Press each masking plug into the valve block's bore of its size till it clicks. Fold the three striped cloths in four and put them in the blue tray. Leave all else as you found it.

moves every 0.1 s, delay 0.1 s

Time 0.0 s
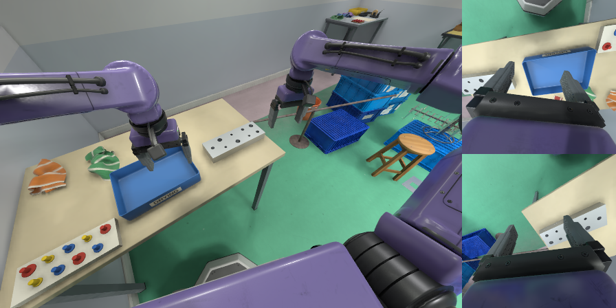C551 R547588358500600500403500475094e598529292 L457588315500600500403500476094e406515250 E486551

hold
E510499
E535498
E569496
E601494
E620493
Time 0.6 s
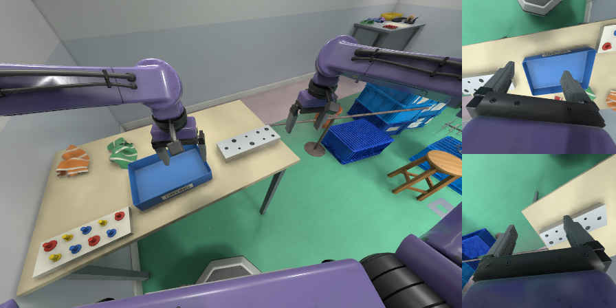C550 R568588349500600500400500492094e607529275 L471588320500600500400500492094e410515265 E495550

E621493
E604494
E571496
hold
hold
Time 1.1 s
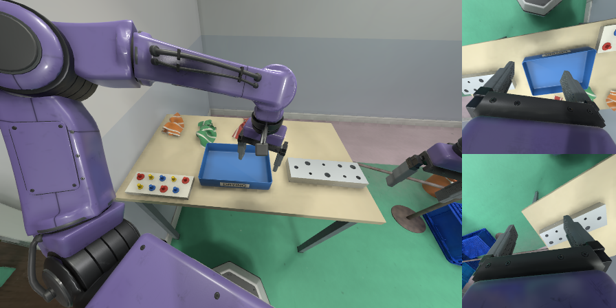C548 R619589296500600500410500544094e615530212 L522589321500600500411500545094e441516306 E526548

hold
hold
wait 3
B500500496
B500500487
B500500474
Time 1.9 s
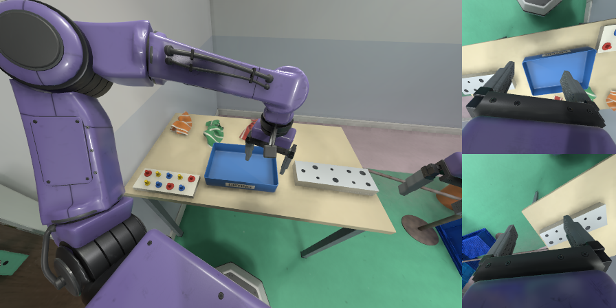C548 R621589292500600500412500547094e614530208 L525589320500600500412500548094e444516308 E528548

R501500499 B500500461
R502500498 B500500450
L502500499 B500500441
B500500434
R500500499 B500500428
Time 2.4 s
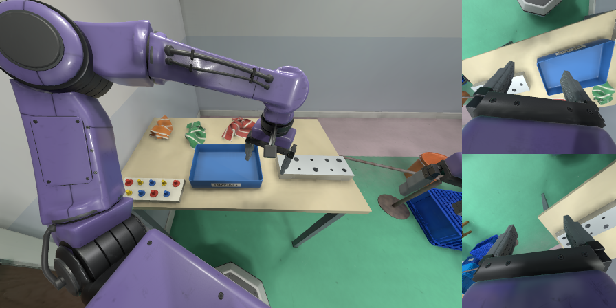C548 R621589292500600500412500547094e614530208 L525589320500600500412500548094e444516308 E528548

B500500423
B500500421
B500500420
B500500422
B500500425
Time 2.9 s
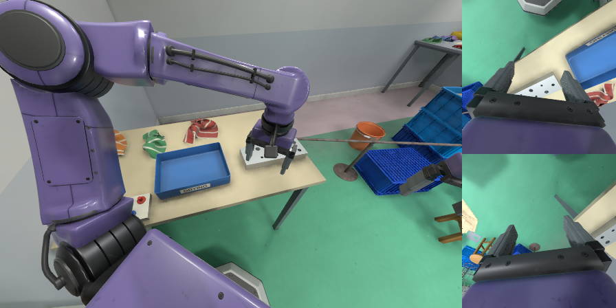C548 R621589292500600500412500547094e614530208 L525589320500600500412500548094e444516308 E528548

B500500432
B500500439
B500500448
B500500458
B500500470
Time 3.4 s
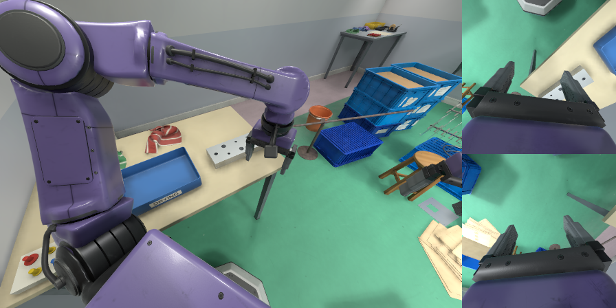C548 R621589292500600500412500547094e614530208 L525589320500600500412500548094e444516308 E528548

R499499501 B500500482
L498500501 B502500493
R498500502 B509500499
B521500501
B535500501
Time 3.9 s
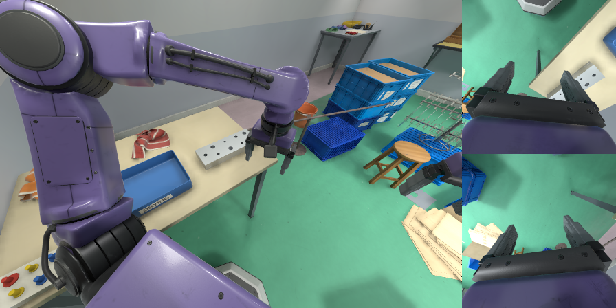C548 R621589292500600500412500547094e614530209 L525589321500600501412500548094e444516309 E528548

B547500502
B556500502
L501501502 B561500501
B564500501
B563500501
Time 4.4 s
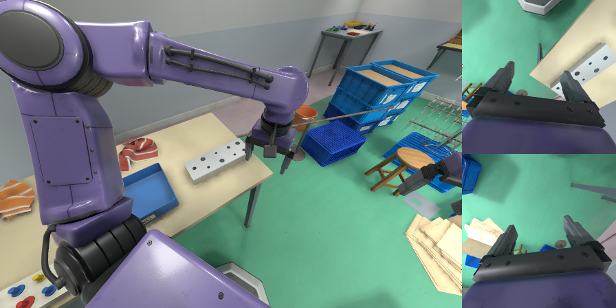C548 R621589292500600500412500547094e614530208 L525589321500600500412500548094e443516308 E528548

B559500501
B551500501
B542500501
B530500501
B516500500
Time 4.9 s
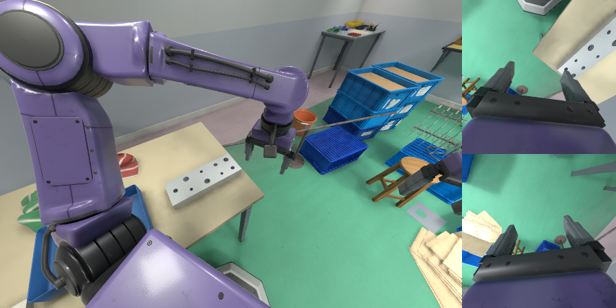C548 R620590292500600500412500547094e613530208 L524589320500600500412500548094e443516307 E528548

B505500502
B501500509
B503500521
L499500501 B506500533
R500501504 B508500543
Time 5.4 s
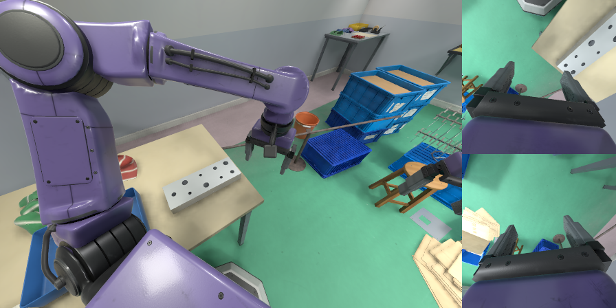C548 R621589292500600500412500547094e614530210 L525588321500600501412500548094e444516309 E528548

L499501503 B510501552
R498499501 B511501561
B512501567
B513501573
R500500501 B514501577
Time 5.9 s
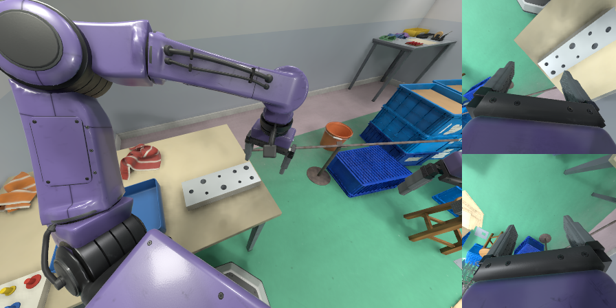C548 R620589292500600500412500547094e614530209 L524589321500600500412500548094e443516308 E528548

B515501580
R499500501 L499500500 B515501581
B515501582
B514501580
L499500500 B513501576
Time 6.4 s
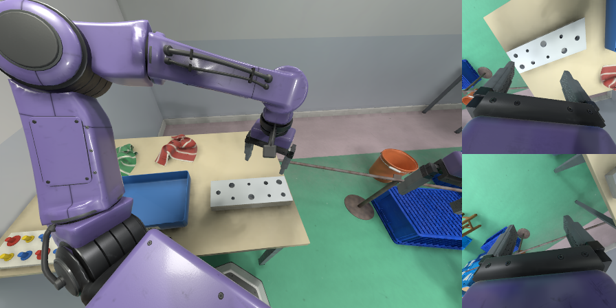C548 R620589293500600500412500547094e613530209 L524589320500600500412500548094e443516307 E528548

B512501570
B512501564
B511501556
R501500499 B509501548
B507501538
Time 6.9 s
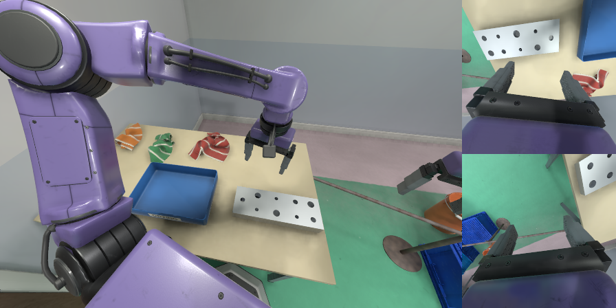C548 R620589293500600500412500547094e614530209 L524589321500600500412500548094e443516308 E528548

L501499498 B505501527
R500499498 B503501516
R501499497
L501500499
hold
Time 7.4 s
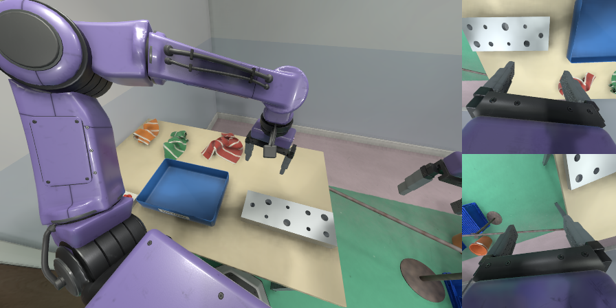C548 R621589292500600500412500547094e614530209 L524589320500600500412500548094e443516307 E528548

R500500500
hold
hold
hold
hold
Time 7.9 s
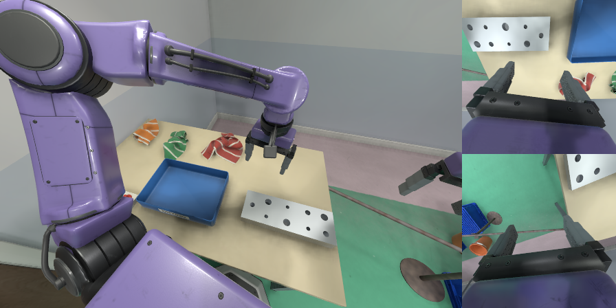C548 R621589292500600500412500547094e614530208 L525589320500600500412500548094e443516308 E528548

L493501502500499500500 B500500500
L486502505500498500496
L475503508500497500500
L467503511500497500495
L458505513500496500500e461509500
L452506515500495500496e454514501
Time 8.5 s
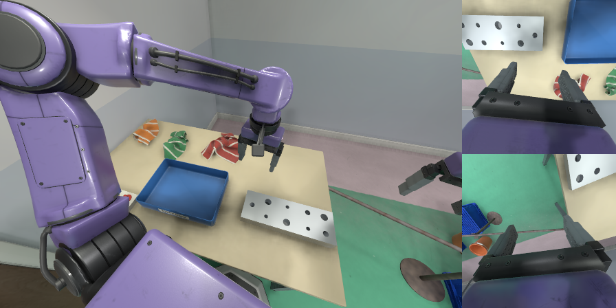C548 R621589292500600500412500547094e614530208 L517590323500600500411500545085e436516307 E528548

L448507516500494500500e448525506
L447507516500494500496e445537509
L446507516500494501500e444549511
L447507516500494501495e447556509
L447507516500494501500e451560504
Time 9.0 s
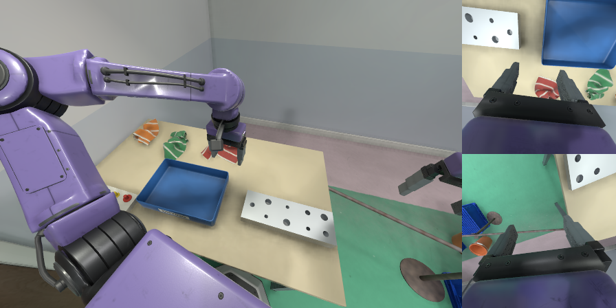C548 R621589292500600500412500547094e614530208 L494593330501600500407501537077e413530310 E528548

L446508516500494501495e456562498
L446508515500494501500e461562492
L446508515500495501496e466560487
L445508512e471560483
L444508508500499501495
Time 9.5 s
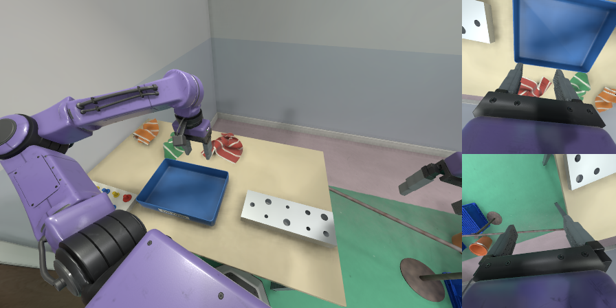C548 R621589292500600500412500547094e614530208 L470596337501600500404501529063e392558308 E528548

L444508503
L444507500500500501495e483547469
L444507496e484535463
L443508494500499502495e483524457
L444508491e483516452
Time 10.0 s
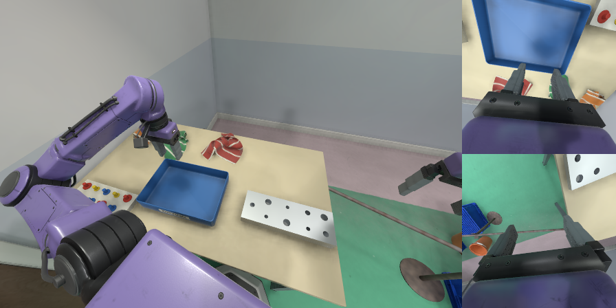C548 R621589292500600500412500547094e614530208 L445600338502600500404502528053e383583295 E528548

L445508489500500502495e486508451
L445508487e488505448
L446509484500500501495e492504447
L447510481e495504445
L450511477500500501496e499503446
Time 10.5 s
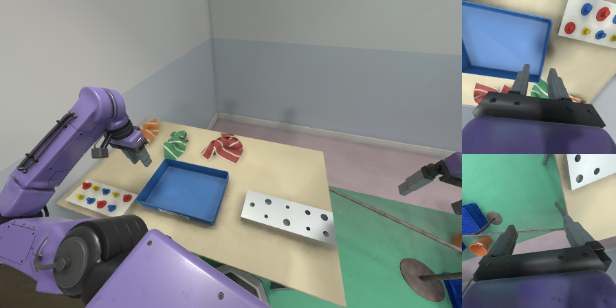C548 R621589292500600500412500547094e614530208 L420604333501600500404501528038e377588273 E528548

L452511472e503502445
L455511470e506500444
L460510470e509499450
L466509473500500501496e510498457
L475506479e509497468
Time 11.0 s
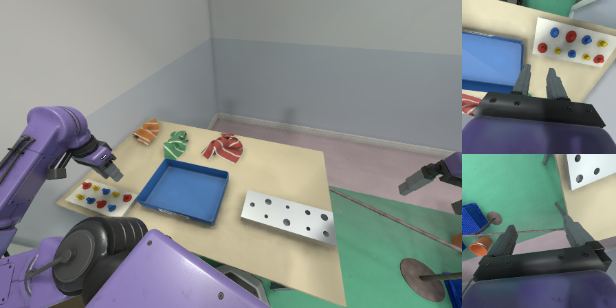C548 R621589292500600500412500547094e614530209 L399609321501600500404501528034e378590248 E528548

L482505484e507496477
L490503491
hold
hold
hold
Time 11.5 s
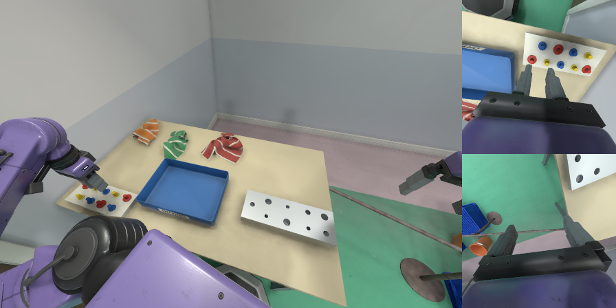C548 R621589292500600500412500547094e614530209 L391611315500600500404500528030e381589238 E528548

L504506502e500498501
L507513505500500500497e500501502
L511522507
L513528509500500500496
L512533508e503516504
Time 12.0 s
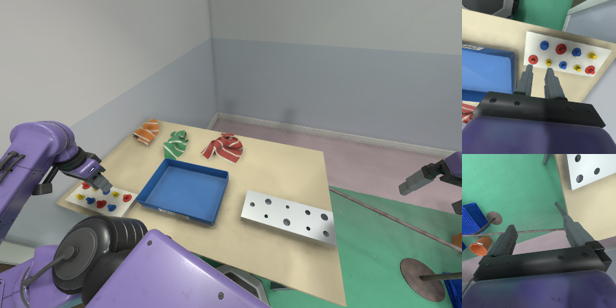C548 R621589292500600500412500547094e614530209 L393615316500600500404500528027e381590239 E528548

L510536506e503507499
L506537503500499500500e499482490
L502536501e497469489
L500531500e497472492
L499524500501500500497e499484494
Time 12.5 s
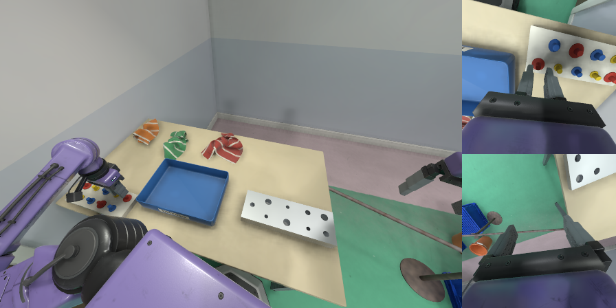C548 R621589292500600500412500547094e614530208 L398631318500600499404500527024e381588237 E528548

L500514500e500494496
Le501500499
L500501500
hold
hold
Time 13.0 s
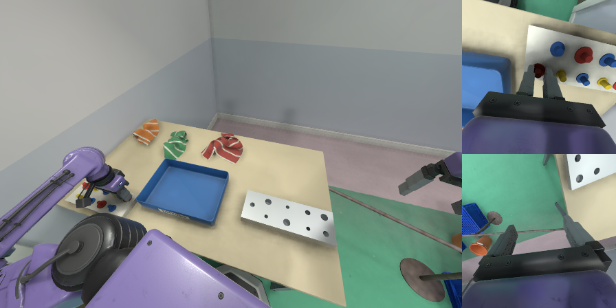C548 R621589292500600500412500547094e614530209 L397638319500600500404500527021e381585236 E528548

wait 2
L500501500
L500503501500501499500
L501505501
L501505501
L500504500
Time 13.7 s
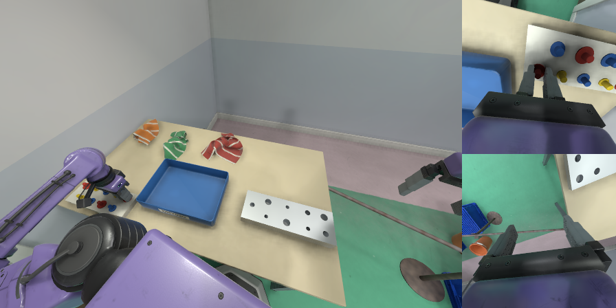C548 R621589292500600500412500547094e614530209 L397639319500600500404500528021e381586236 E528548

L500503500
L500503500
L500500500
hold
hold
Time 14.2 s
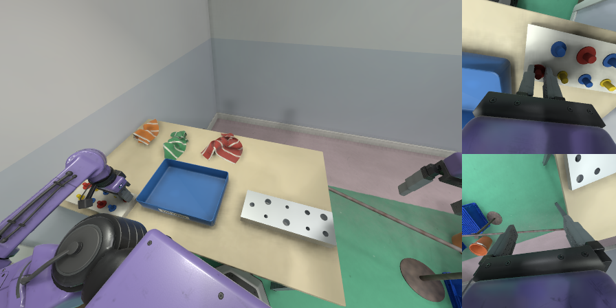C548 R621589292500600500412500547094e614530209 L397640319500600500404500528021e381586237 E528548

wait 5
L500499500
hold
hold
hold
L500500500500500500479
hold
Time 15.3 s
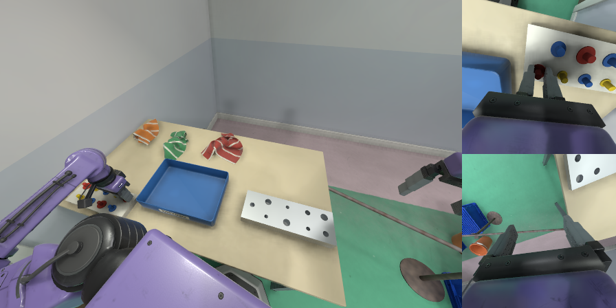C548 R621589292500600500412500547094e614530209 L398640319500600500404501528021e381586237 E528548

hold
hold
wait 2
L500492500
L500484500500500501500
L500473501
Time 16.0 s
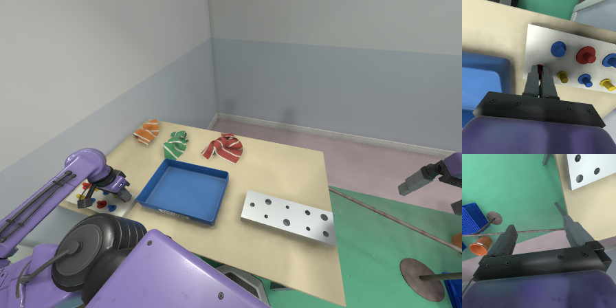C548 R621589292500600500412500547094e614530209 L398639319501600500404501528009e381585237 E528548

L502466504
L508460515e491480521
L515460526
L522466537
L529475541
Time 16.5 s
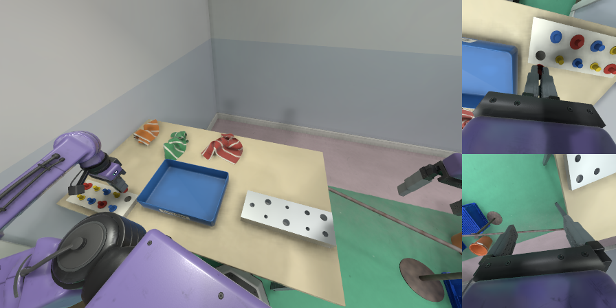C548 R621590292500600500412500547094e614530209 L400625324500600500404500528009e378578243 E528548

L539484538
L547490531
L553495524
L555497519
L557498514
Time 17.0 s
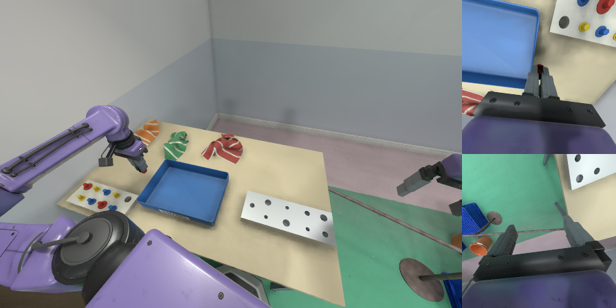C548 R621590292500600500412500547094e614530208 L418617339499600499404499528009e375571268 E528548

L558498510
L559498505
L558498501
L558499495
L557500490
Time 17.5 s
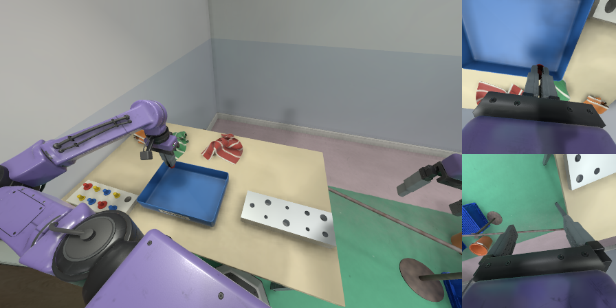C548 R621590292500600500412500547094e614530208 L444616343499600500404499528009e380571291 E528548

L557500486e525510543
L557499484e529511543
L557499484
L557500484
L556500483
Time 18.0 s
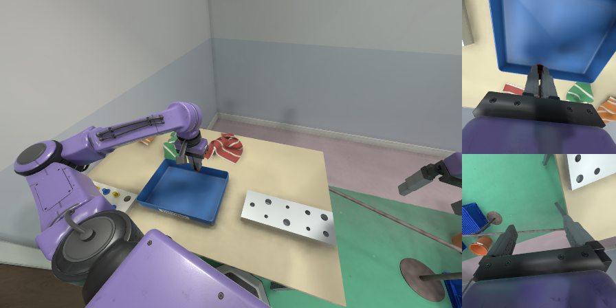C548 R621589292500600500412500547094e614530208 L470615337499600500404499528009e392573311 E528548

L556500483e546504537
L556500483e551504535
L557501484e552504531
L557500484e555501527
L557500484e556498523
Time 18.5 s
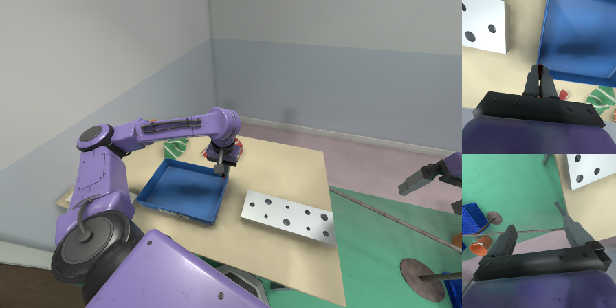C548 R621589292500600500412500547094e614530208 L496615330499600500404499528009e414575328 E528548

L557500484e557498517
L557500484e559498513
L556500484e558497509
L556501483e557499504
L556502482e557499500
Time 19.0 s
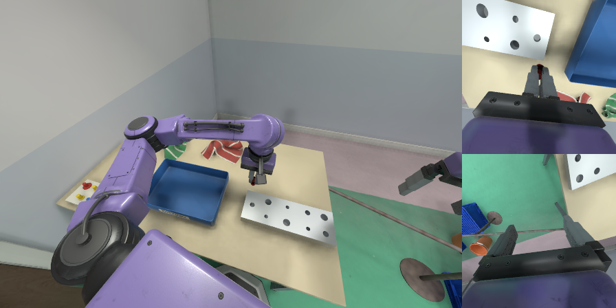C548 R621589292500600500412500547094e614530208 L522615322499600500404499528009e441574336 E528548

L556502481e557500495
L555502481e556499491
L555502480e554501488
L555502480e554500483
L555503479e554500479
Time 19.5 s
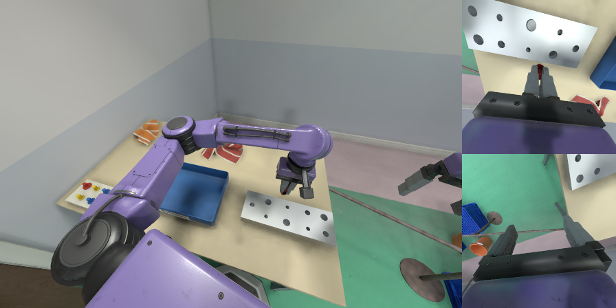C548 R621589292500600500412500547094e614530208 L547616313499600500404499528009e467573334 E528548

L554503478e550500476
L553503478e549501472
L548503481e544502471
L542503484e536502472
L533502488e528501476
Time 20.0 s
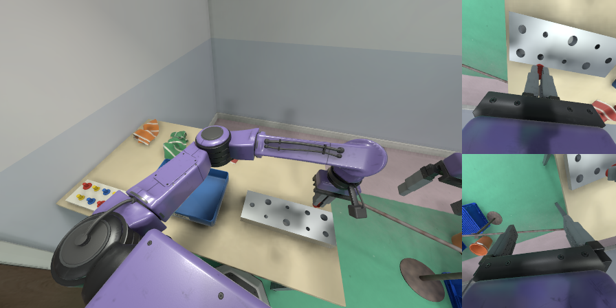C548 R621590292500600500412500547094e614530209 L571617303499600500404499528009e491573322 E528548

L524501491e521501481
L513500496
hold
hold
hold
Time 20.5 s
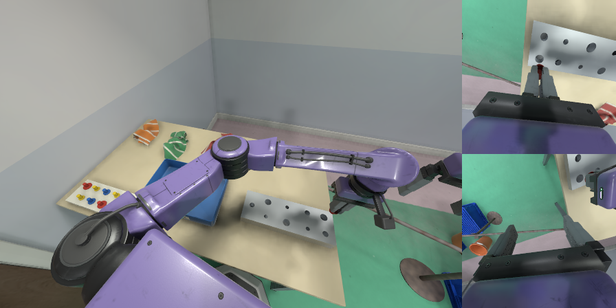C548 R621590292500600500412500547094e614530209 L581618299500600500404500528009e500573314 E528548

L500500501
hold
L500503501
L500505501
L499507501
L499506501
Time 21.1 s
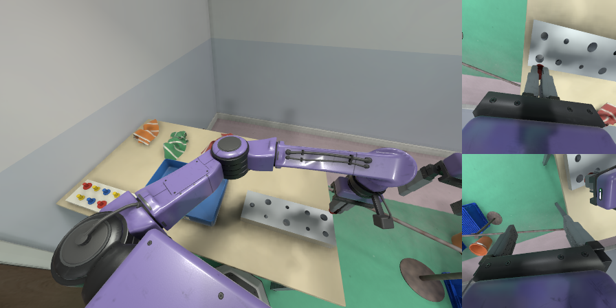C548 R621590292500600500412500547094e614530209 L581619299500600500404500528009e499574314 E528548

L499507500
L500507500
L500507500
L500506500
L500506500
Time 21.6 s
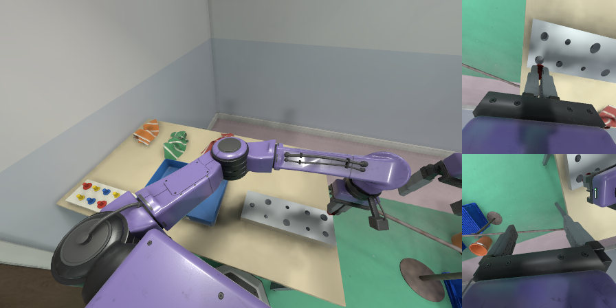C548 R621590292500600500412500547094e614530209 L581622299500600500404500528009e499575315 E528548

L500506500
L500507500
L500507500
L499507500
L499506500
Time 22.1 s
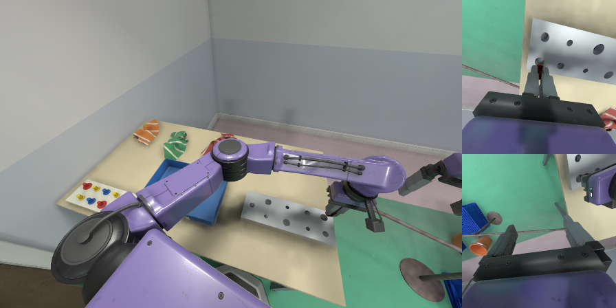C548 R621590292500600500412500547094e614530209 L581625299500600500404500528009e499577314 E528548

L499506500e500507500
L500507500
L500507500
L500506500
L500506500
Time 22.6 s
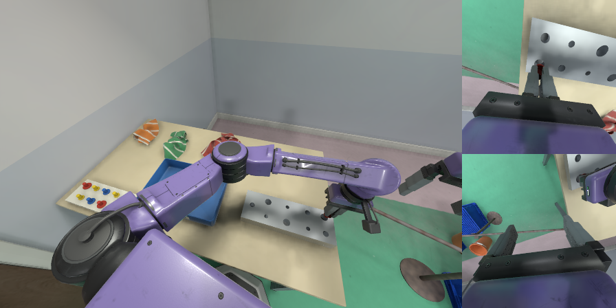C548 R621589292500600500412500547094e614530208 L581628299500600500404500528009e499579315 E528548

L500505500
L500505500
L500504500
L500504500
L500504500
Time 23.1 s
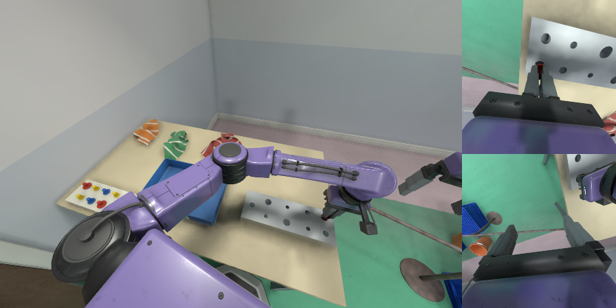C548 R621589292500600500412500547094e614530208 L581630299500600500404500528009e499580314 E528548

L499504500
L499504500
L499505500
L500506500500499500500
L500500500500500500500
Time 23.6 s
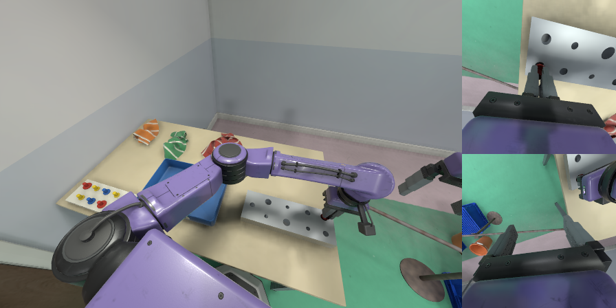C548 R621589292500600500412500547094e614530209 L582631299500600500404500528009e499580315 E528548

hold
hold
hold
hold
hold
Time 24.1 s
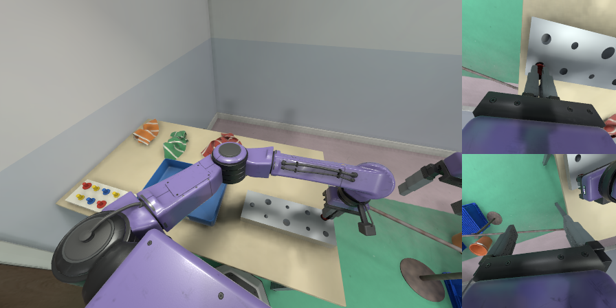C548 R621589292500600500412500547094e614530209 L581631299500600500404500528009e499580315 E528548

L499500499
hold
L498500499
L499500499
hold
hold
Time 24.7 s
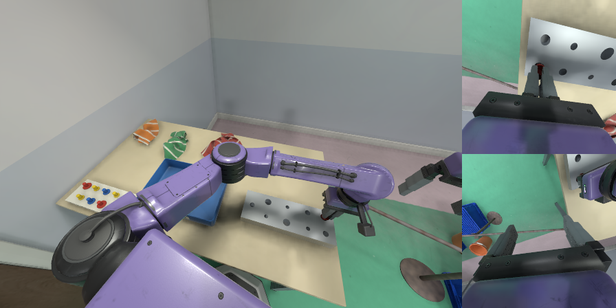C548 R621589292500600500412500547094e614530209 L581631299500600500404500528009e498580315 E528548

hold
L500501500
L500502500
L499504500
L499504500
L500504500
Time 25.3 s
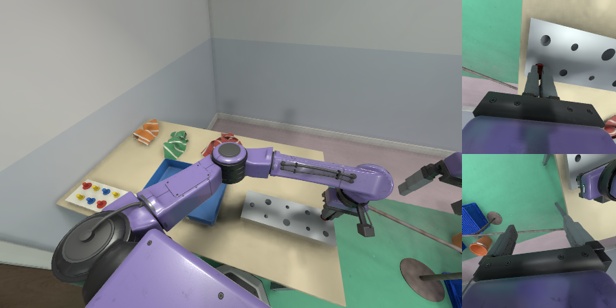C548 R621589292500600500412500547094e614530209 L581632299500600500404500528009e498580315 E528548

L500504500
L500504500
L500504500
L500504500
L500504500
